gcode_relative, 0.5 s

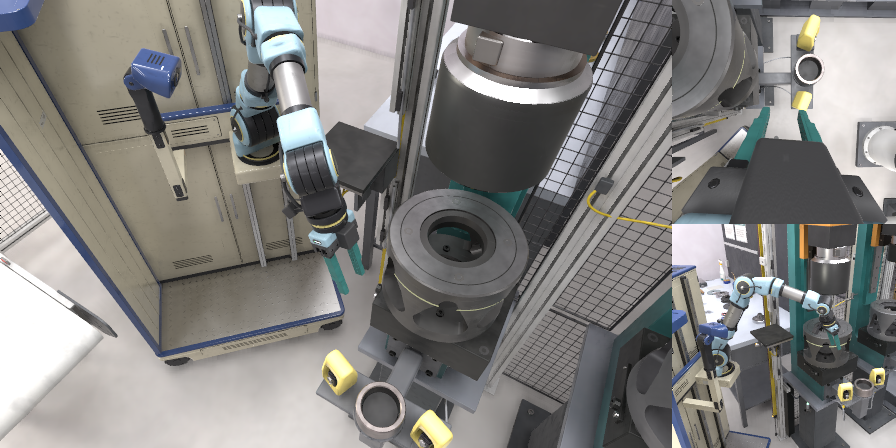R 266 -726 1104, 21 -26 -94, -77 -64 0, 41. Camera 129 -1156 1789, 16 63 -76, 97 -25 0

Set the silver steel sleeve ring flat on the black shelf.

G91 G1 X4.1 Y-83.2 Z-83.9 A-1.2 B-1.1 C-4.4 S40.9
